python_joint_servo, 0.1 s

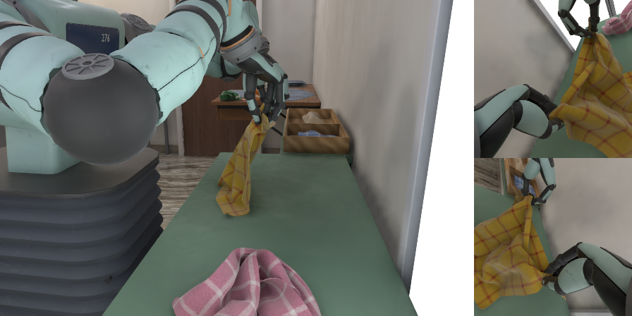R joints 68 46 -41 126 97 -110 78, 436 -61 182, -5 -3 -100, 79 61 -6, 0, tips 13 35 104, 18 46 105, 3 45 104. L joints 61 56 -35 131 97 -110 82, 437 128 176, -5 3 -100, -88 47 6, 0, tips 13 -35 103, 18 -47 104, 4 -47 104. Torso joints 225. Base. Camera 489 -668 297, -15 95 -29, 99 15 -1
right.servo_j([1.184, 0.804, -0.709, 2.192, 1.694, -1.915, 1.367])
right.gripper.move(0.000)
right.move_thumb(0.013, 0.035, 0.104)
right.move_index(0.018, 0.046, 0.105)
right.move_middle(0.003, 0.045, 0.104)
left.servo_j([1.061, 0.982, -0.618, 2.280, 1.695, -1.912, 1.429])
left.gripper.move(0.000)
left.move_thumb(0.013, -0.035, 0.103)
left.move_index(0.018, -0.047, 0.104)
left.move_middle(0.004, -0.047, 0.104)
torso.move(0.225)
base.move(0.000, 0.000, 0.000)

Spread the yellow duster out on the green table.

right.servo_j([1.132, 0.779, -0.697, 2.154, 1.607, -1.874, 1.291])
right.move_thumb(0.014, 0.047, 0.099)
right.move_index(0.017, 0.037, 0.102)
right.move_middle(0.004, 0.042, 0.103)
left.servo_j([1.009, 0.950, -0.603, 2.242, 1.602, -1.866, 1.353])
left.move_thumb(0.015, -0.044, 0.099)
left.move_index(0.018, -0.040, 0.101)
left.move_middle(0.004, -0.045, 0.103)
